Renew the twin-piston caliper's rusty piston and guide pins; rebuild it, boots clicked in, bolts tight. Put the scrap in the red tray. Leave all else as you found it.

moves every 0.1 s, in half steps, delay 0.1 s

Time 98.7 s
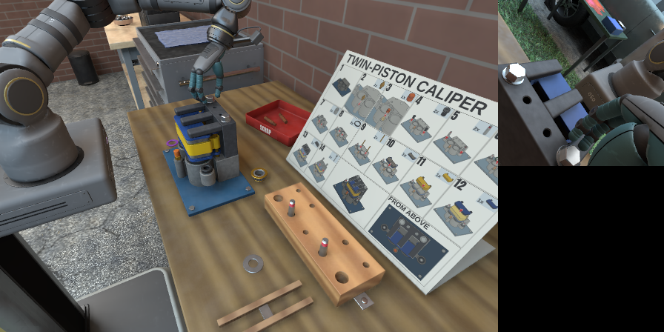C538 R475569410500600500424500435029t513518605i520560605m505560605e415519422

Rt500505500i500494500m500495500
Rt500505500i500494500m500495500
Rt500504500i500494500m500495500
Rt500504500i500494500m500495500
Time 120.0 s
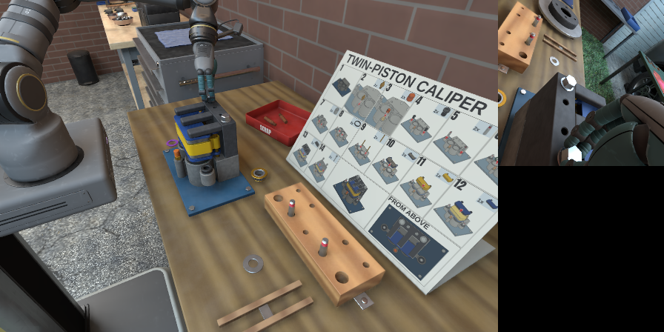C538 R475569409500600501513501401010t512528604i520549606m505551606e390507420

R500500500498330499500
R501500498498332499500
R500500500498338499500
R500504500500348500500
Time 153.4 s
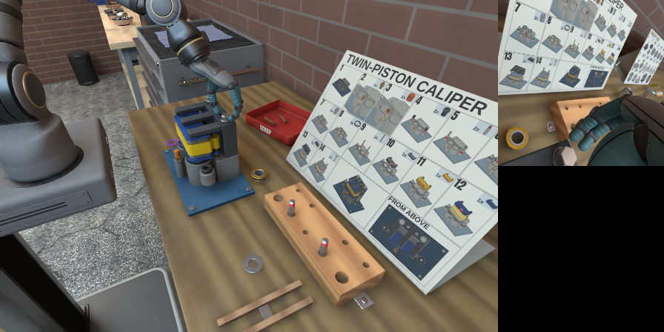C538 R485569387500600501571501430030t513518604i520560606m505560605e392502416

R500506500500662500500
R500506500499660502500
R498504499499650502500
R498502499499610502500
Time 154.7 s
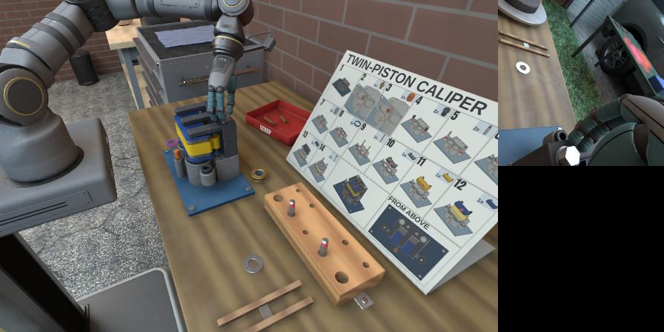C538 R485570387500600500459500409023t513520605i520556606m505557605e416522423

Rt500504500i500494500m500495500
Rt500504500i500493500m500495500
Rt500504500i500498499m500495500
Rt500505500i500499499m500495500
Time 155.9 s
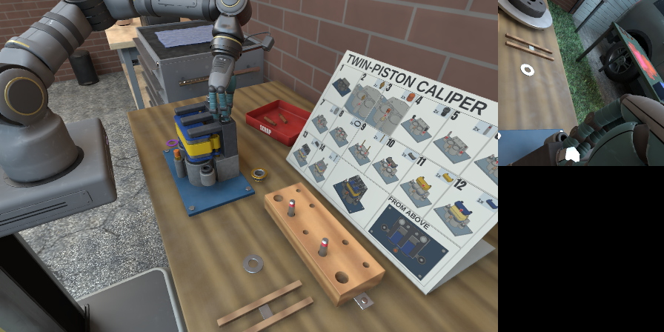C538 R486570387500600500475500403009t513527604i521547606m506550605e412520424

R500498500500346500500t502516495
R498498499500340500500t502515495e381390447
R498498499498336499500
R498498499498336499500
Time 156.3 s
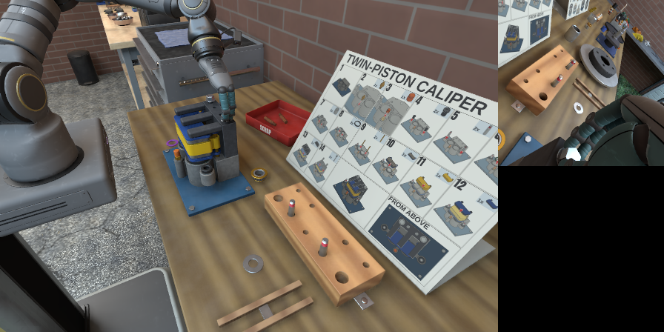C538 R486570387500600501552501415008t514527604i520548606m505549605e394506420

R498498499498340499500
R498498499498356499500
R499500497499374497500
R497504496501388498500t498514495m500493497
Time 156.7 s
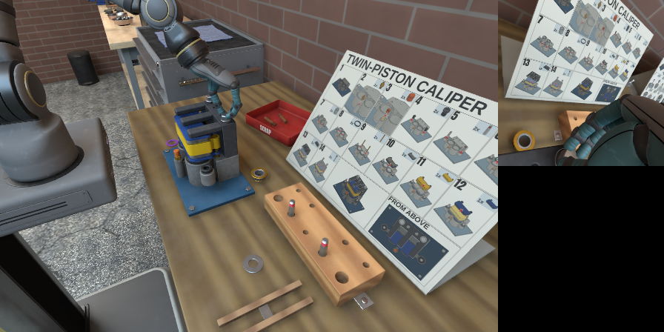C538 R486568387500600501597500476003t516531603i519545604m505548604e389487392

R497512496500396500500t499512495i499493497m500493497
R497514496499402502500
R498514495497404501500
R500514496497396501500
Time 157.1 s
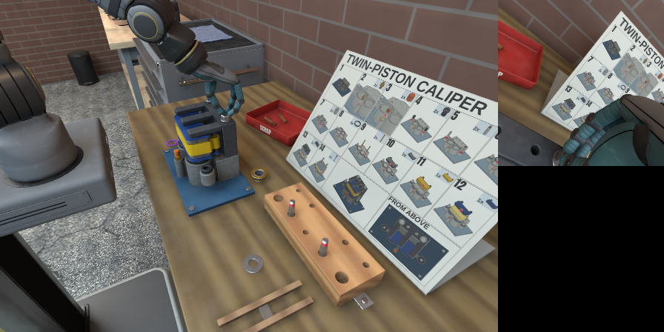C538 R486568387500600501596500527003t516531603i520544604m505549605e393483373

R500514496498378499500
R500512496500358500500e589520425
R502512496501344498500e606534411
R500512496501338498500
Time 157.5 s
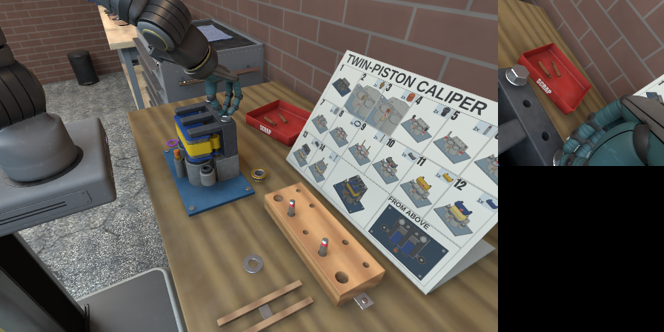C538 R485568387500600500559500581002t515531603i519544604m505549604e404484364

R502512496501338498500
R503512495500338500500
R503512495500338500500
R503512495500336500500
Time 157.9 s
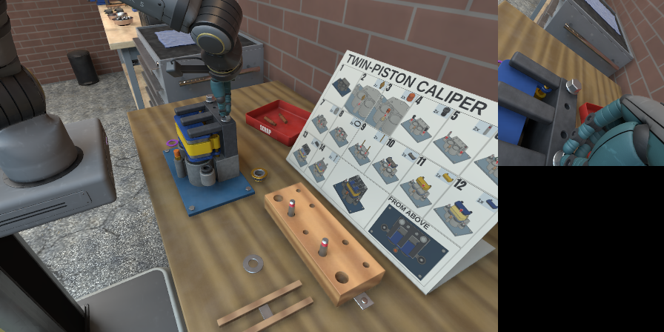C538 R485568387500600500479500598002t515531603i519543604m505548604e422494354

R505512496500336500500
R504512497500336500500
R504512497500338500500
R504512500499360502500
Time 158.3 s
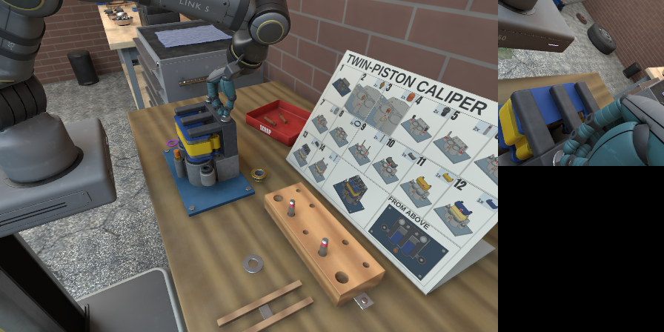C538 R485568387501600501412500548002t515531603i519543604m505548604e436505356

R504512500499404502500
R504512500499448502500
hold
hold
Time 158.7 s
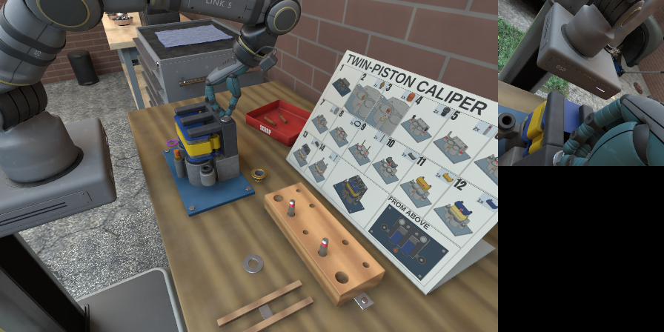C538 R485568387500600500400500509002t515531603i519543604m505548604e440508360

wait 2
Rt500511497i499496499m500494498
Rt499503499i500503500m500501499
Rt498492501i501513501m500509500
Rt498488502i501516502m500512501
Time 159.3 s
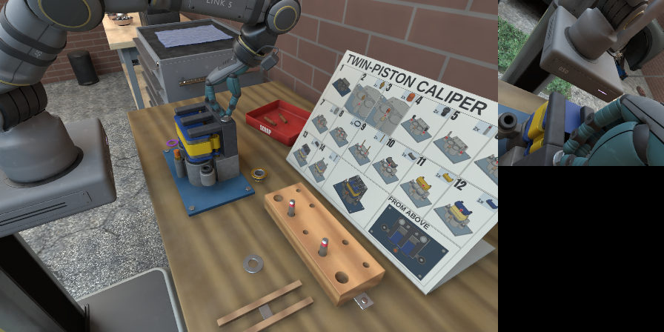C538 R485568387500600500400500508004t515531602i519545604m505550604e440508360

Rt498485502i501517502m500512501
Rt498487502i500509501m500506501
R500500500t499495500i500503500
Rt500499500
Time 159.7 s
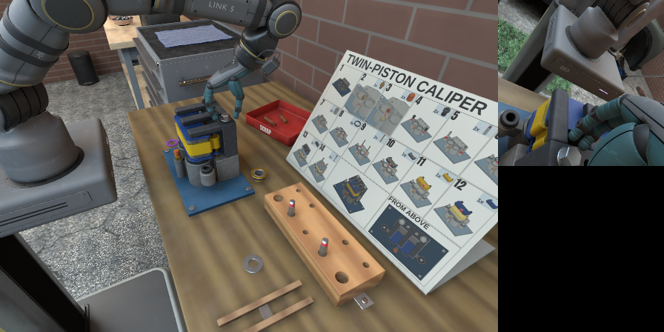C538 R486570387500600500400500508032t512516605i520561606m505561605e441509360

R500500500500522500500t500502500m500499500
R500500500500566500500
R500500500500612500500
R498498499500642500500
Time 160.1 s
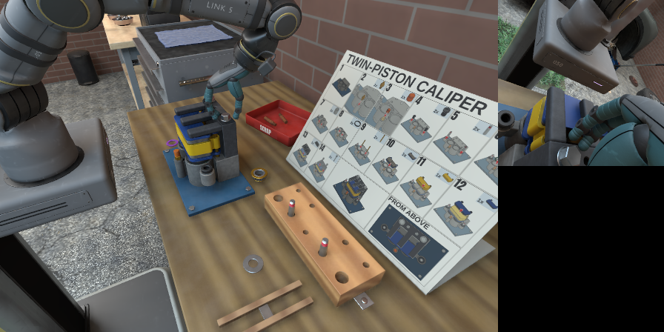C538 R486570387500600500405500531030t512518605i520561606m505560605e439507358

R500498500500658500500
R501498498502664501500
R501498498502666501500
R501500498502666501500
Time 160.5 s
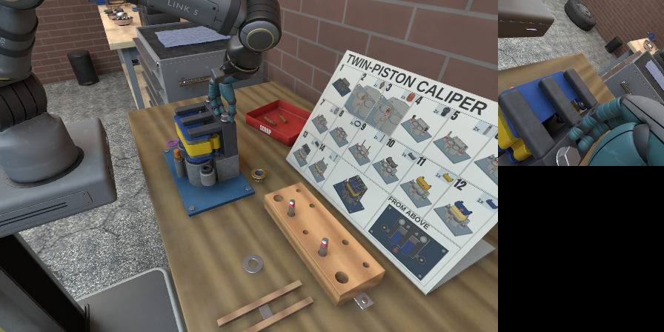C538 R485570387500600500458500591029t512518605i520561606m505560605e426497353

R501500498502666501500
R501500498502664501500
R502500496500664500500
R502500496500664500500
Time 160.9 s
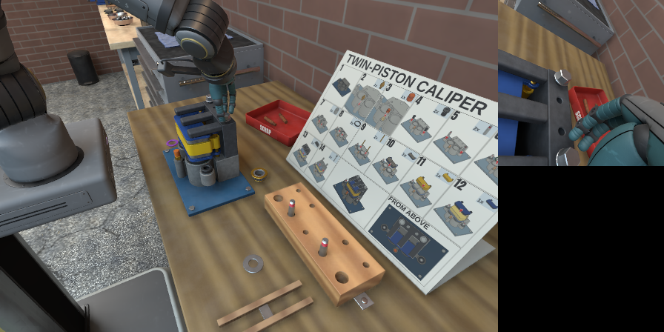C538 R485570387500600500542500591029t512518605i520561606m505560605e408486361

R500502496500656500500
R500500496500640500500
R502498496501622498500e440494568
R504494500502614496500
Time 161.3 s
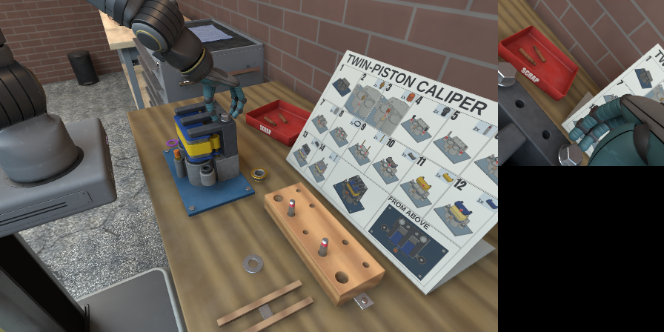C538 R485570387498600500593502536029t512518605i520561606m505560605e395483372

R505494503502616496500e459520634
R503500504501622498500
R501506503500634500500
R500512500499648502500
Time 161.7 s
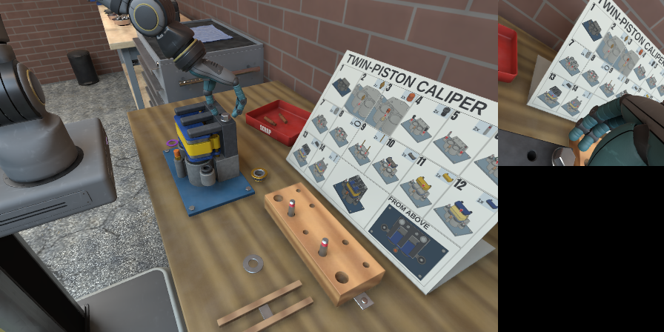C538 R485568387500600501597500476029t512518605i520561606m505560605e389488395

R501512498499658502500
R503510499499662502500
R503508499500664500500
R501506498500664500500
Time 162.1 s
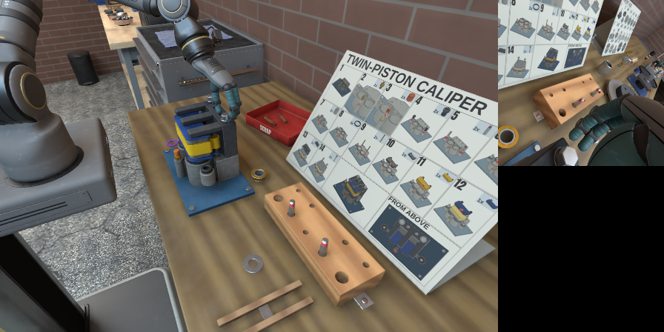C538 R486569387500600501549501413029t512518605i520561606m505560605e395511423

R500504500500666500500
R498504499499666502500
R498502499499666502500e643534456
R498502499501664503500e635502429
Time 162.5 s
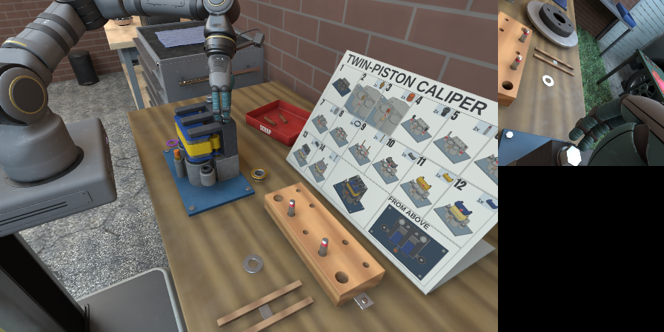C538 R486570387501600500465501406029t512518605i520561606m505560605e415524425

R499496497501630503500
R499492497499584502500e563486449
hold
hold
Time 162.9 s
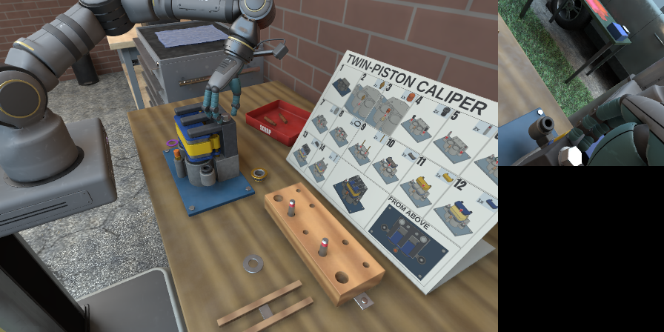C538 R486570387500600500420500439029t512518605i520561605m505560605e427522416

hold
hold
Rt500502500i500498500m500499500
Rt500506500i500494500m500495500
hold
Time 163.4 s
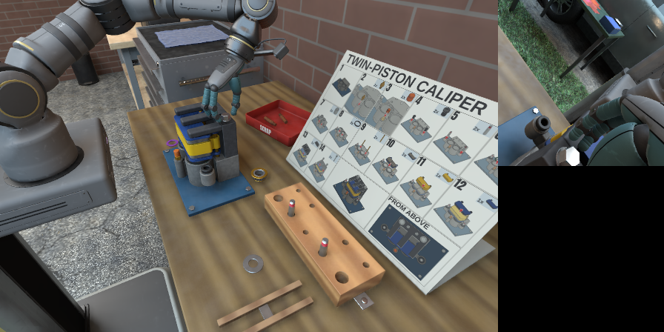C538 R485570387500600500419500441028t512519605i520560605m505560605e428522416

Rt500506500i500494500m500495500
Rt500505500i500494500m500495500
Rt500505500i500494500m500495500
Rt500505500i500494500m500495500
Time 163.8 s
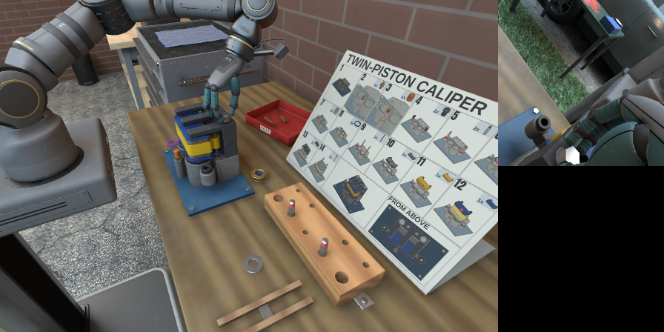C538 R485570387500600500419500441015t513525605i520552606m505553605e428522416

Rt500500499m500495500
Rt500504499i499497499m500499499
Rt501511497i498495498m500496498
Rt502518494i498493497m500494496
Rt502520493i498491497m500492497
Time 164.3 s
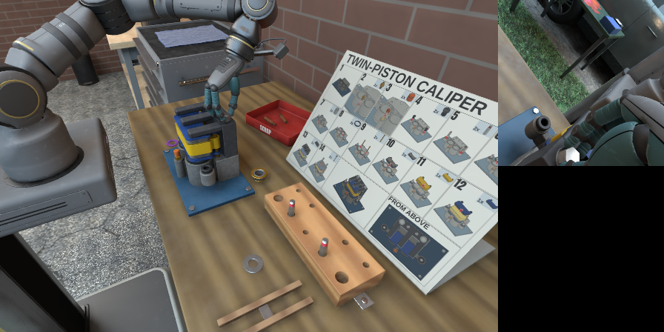C538 R486570387500600500419500441010t513527605i520550606m505550605e428522416

R501500498502498501500i498491496
R501500498500466500500i498490496
R501500498501418498500m499492496
R500500500501374498500i498491497
R500500500500348500500e371440534
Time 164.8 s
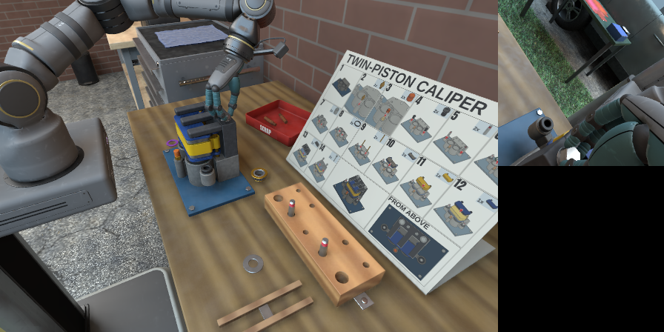C538 R486570387500600500433501426009t513528604i520548605m505550605e421520419

R498498499500336500500
R498498499497332501500
R498498499498332499500
R499498497498332499500
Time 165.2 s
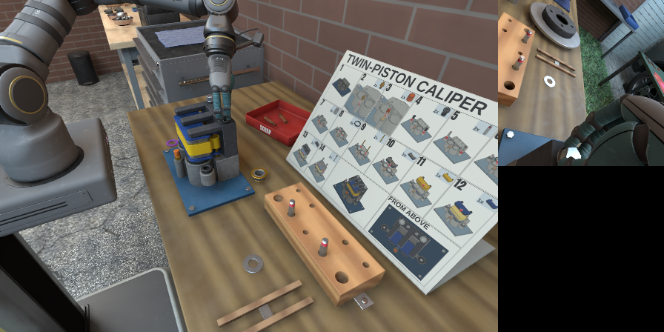C538 R486570387500600501510501401008t515528604i520548605m505550605e401508420

R499498497498332499500t498518493i499492497
R499498497498332499500
R499498497498346499500
R499500497499368497500
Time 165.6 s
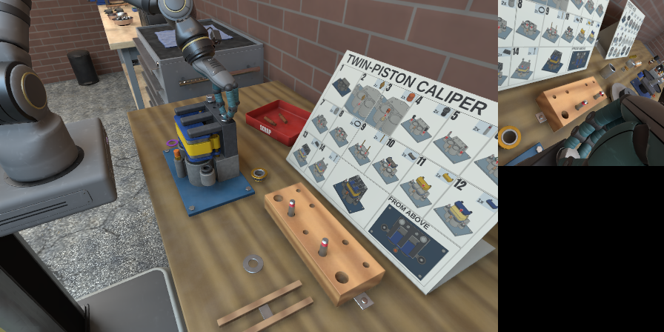C538 R486569387500600500583501444007t515529604i520548605m505550605e390490400

R499504497501386498500
R498510495500398500500t500514495m500494497
R500514496499406502500
R500514496498410504500t502514495m500493497
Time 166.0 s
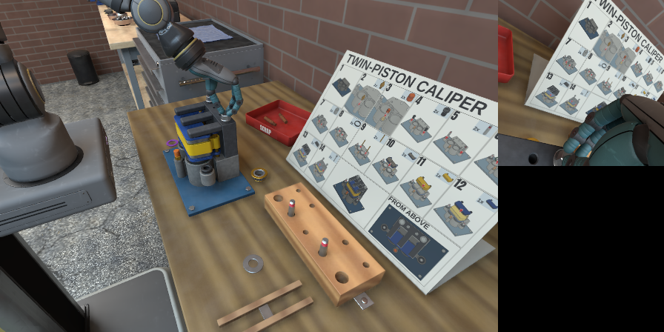C538 R485568387501600501600499502002t513532603i520545604m505549605e391483376

R500514496499412502500
R502514496500402500500
R502514496500380500500
R504514497501356498500
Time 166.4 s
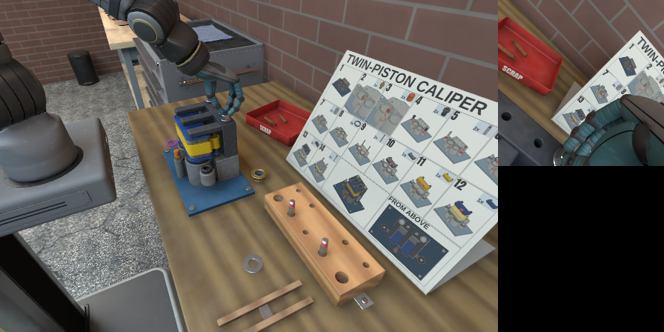C538 R485568387500600500588500547002t514533603i520546604m505550605e397483370

R503514499501342498500e613532422
R503512499503334499500
R503512499502332501500
R503514499502332501500
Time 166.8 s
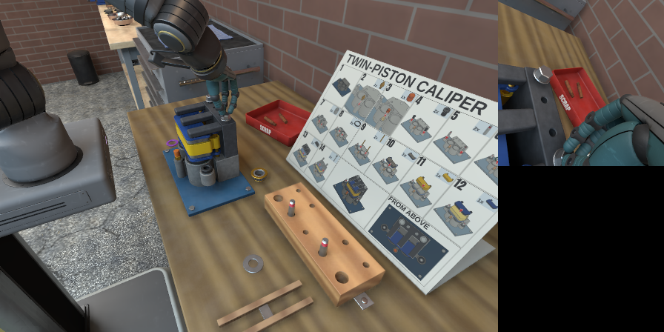C538 R485568387500600499527500596002t513532604i520545604m505549605e413488359

R503514499502332501500
R501514498502332501500
R501514498500332500500
R501514498500334500500
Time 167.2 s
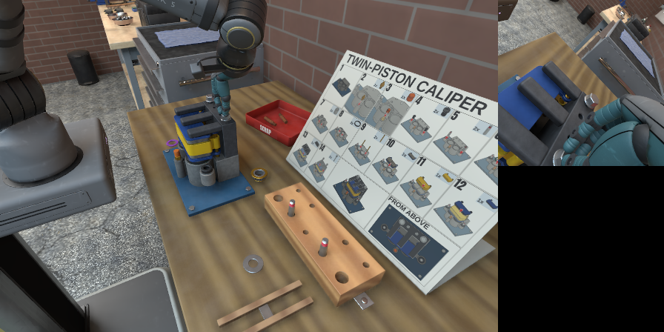C538 R485568387501600500444500583002t513532604i520545604m505549605e431499356

R503514499499334502500
R503514499499356502500
R502514501500400504500
hold
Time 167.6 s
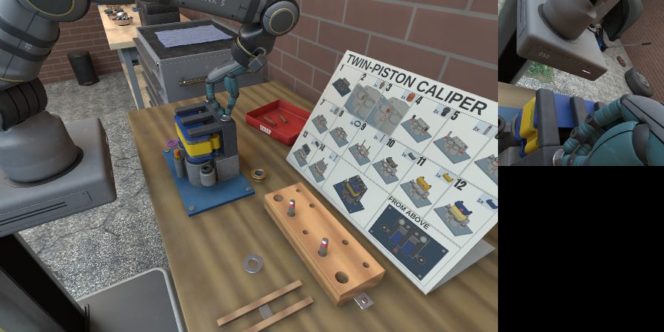C538 R485568387501600500401501515002t513532604i520545604m505549605e439507362

hold
R500514500
hold
hold
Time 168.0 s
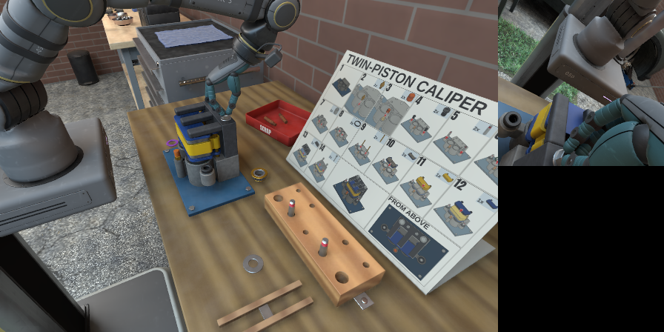C538 R486568387500600500400500499002t513532604i520545604m505549605e440507363

Rt501512495i499497499m500495497
Rt500503498i500503500m500501499
Rt500491500i500511501m501508500
Rt499487501i501515501m501511501
Rt499485502i501516502
Rt499483503i500508501
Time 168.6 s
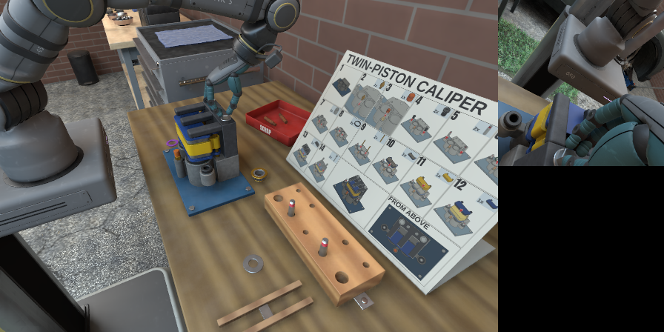C538 R485568387500600500400500499014t514530602i520556605m505557605e440507363

Rt499482502
Rt499481503i500499500
R501502498500522500500t500496501i500499500
R498498499500568500500t500504500
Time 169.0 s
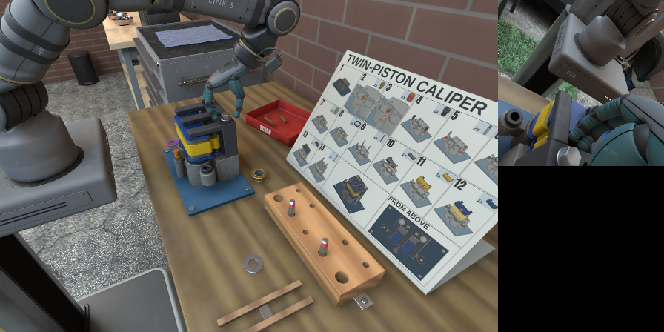C538 R486570387500600500400500499035t512512605i520561606m506560605e440508362

R500498500500614500500
R501498498500648500500t500505499
R501498498500662500500
R501498498502668501500
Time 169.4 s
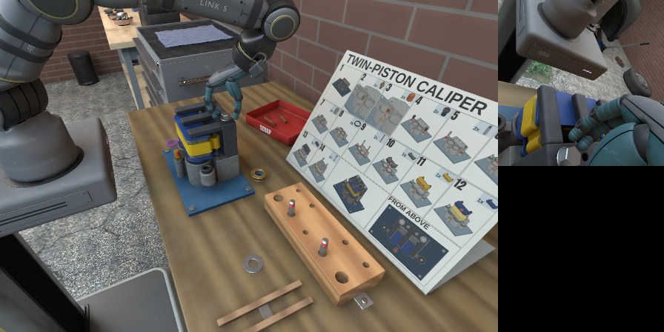C538 R485570387501600500414500551030t513517604i520560606m506560605e435502357

R501498498502668501500
R501498498502670501500
R501498498502670501500
R501500498502670501500
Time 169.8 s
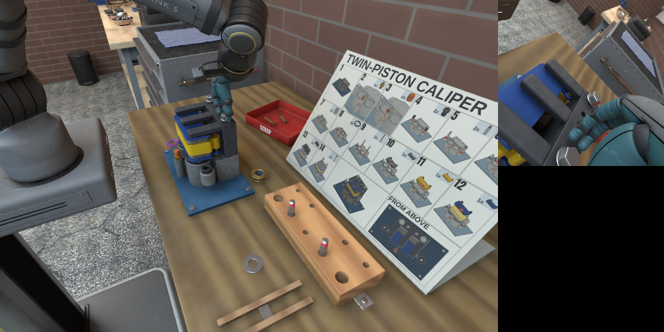C538 R485569387500600500484500599029t513518604i520560606m506560605e418491357

R501500498502668501500
R502502496500668500500
R500500496500658500500
R500500496500638500500
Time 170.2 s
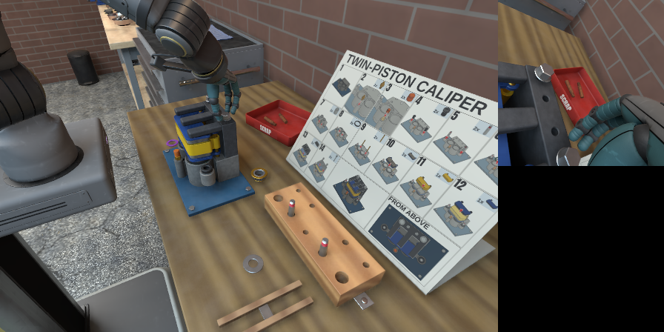C538 R485569387499600500566501575029t513518604i520560606m506560605e401484367

R502498496501618498500
R503496499501602498500e456500554
R505496503502598496500
R504496502501598498500
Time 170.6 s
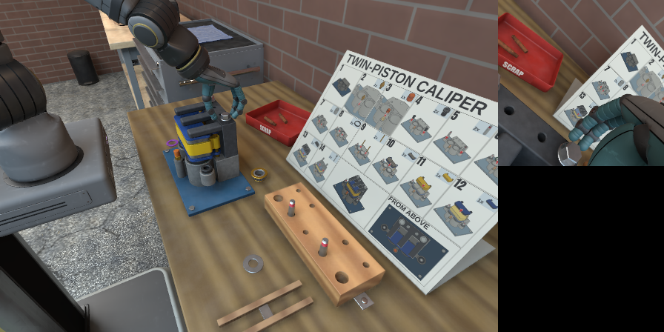C538 R485569387499600500598501522029t513518604i520560606m506560605e392483375

R504502502501600498500
R502502501500612500500
R503506499500632500500
R502508501499650502500
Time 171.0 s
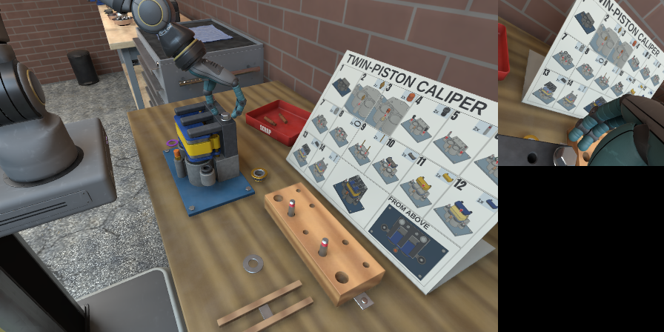C538 R485568387500600500595500470029t513518604i520560606m506560605e389489397

R502510501501662503500
R502510501500666500500
R500508500500668500500
R498506499500668500500
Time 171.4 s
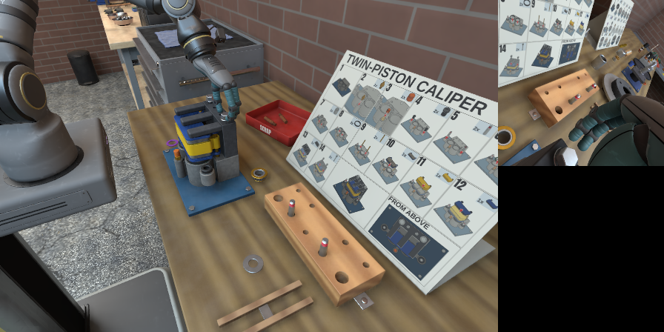C538 R486569387500600501542501409029t513518604i520560606m506560605e398508421

R498504499499668502500
R498502499501668503500
R498500499501668503500e643548451
R498498499501642503500e615524441
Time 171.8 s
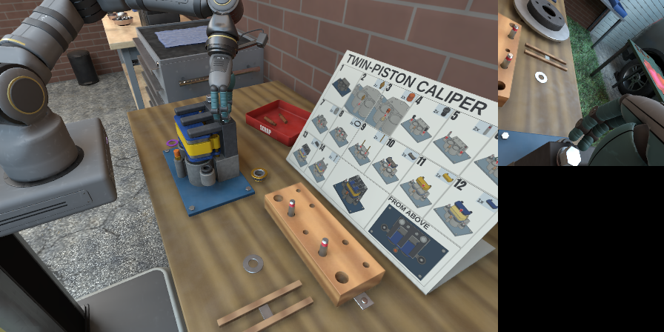C538 R486570387501600500457501410029t513518604i520560606m506560605e419521421

R499496497501596503500
hold
hold
hold
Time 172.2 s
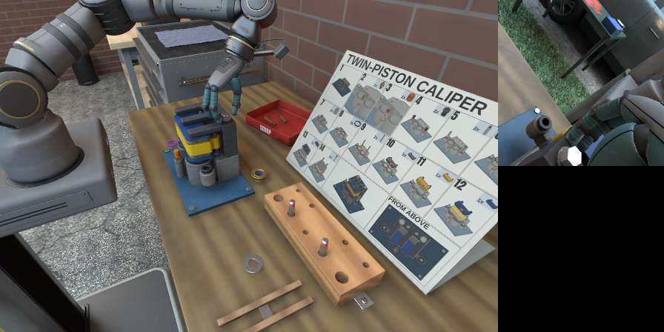C538 R485570387500600500418500443029t513518604i520560606m506560605e428522415

hold
hold
Rt500504500i500494500m500495500
hold
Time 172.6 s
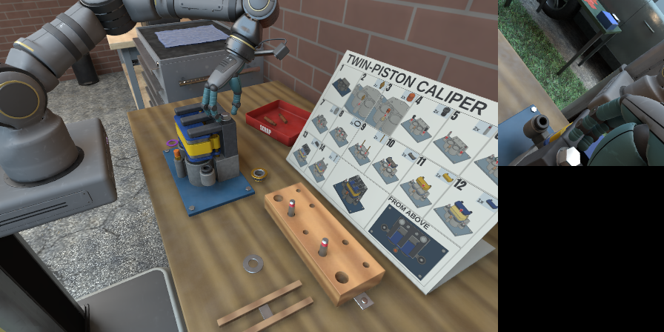C538 R485569387500600500417500444028t513519604i520559606m506559605e428522415

Ri500494500m500495500
Rt500504500i500494500m500495500
Ri500494500m500495500
Rt500503500i500494500m500495500
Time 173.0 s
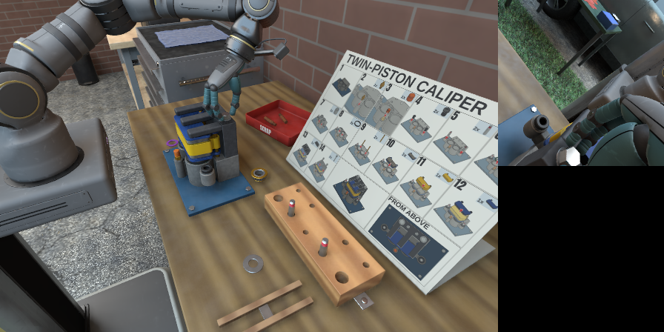C538 R485569387500600501417500444016t513523604i520552606m506553605e428522415

Rt500504501i500493500m500495500
Rt500504500i500499499m500499499
R502500501t500501500i499497499m500498499
Rt500507498i498495498m499496498
Rt501513496i498491497m499492497
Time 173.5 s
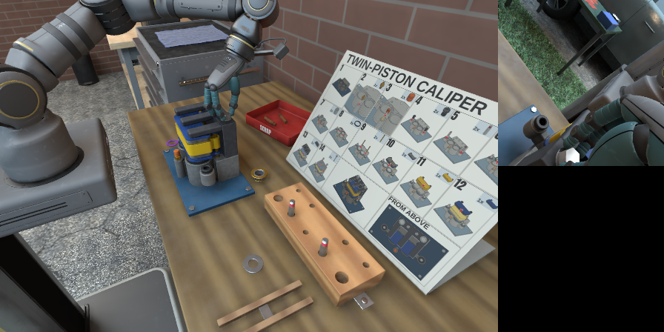C538 R485569387500600500417500444011t513526605i520549606m505551605e428522415

Rt502517494i498489496m499490496
R500500500500474500500
R500500500500428500500t502516494i498489496m500490496
R500500500500384500500e409462540
R500498500498354499500t501516494i497491497
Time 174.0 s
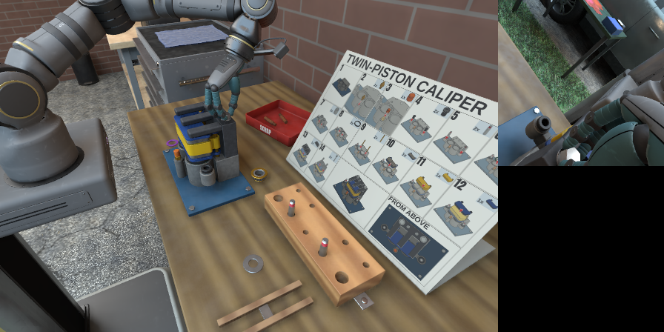C538 R485569387500600501428501430008t514527604i521546605m505549605e423520418

R500498500498340499500t499516494
R500498500498334499500
R500498500498332499500
R500498500498332499500e380394432
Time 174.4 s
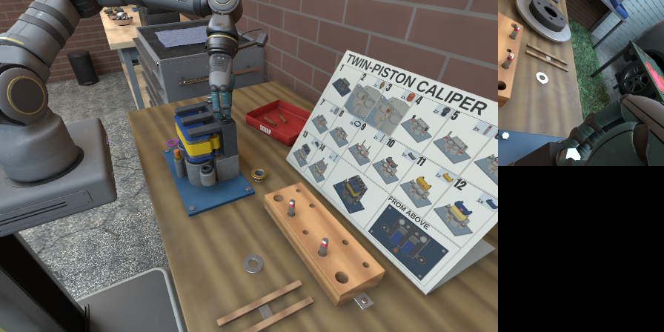C538 R486569387501600501501501400008t515527604i520546606m506549605e403509421

R498498499498332499500
R498498499498332499500
R496498498498342499500
R496500498498360499500
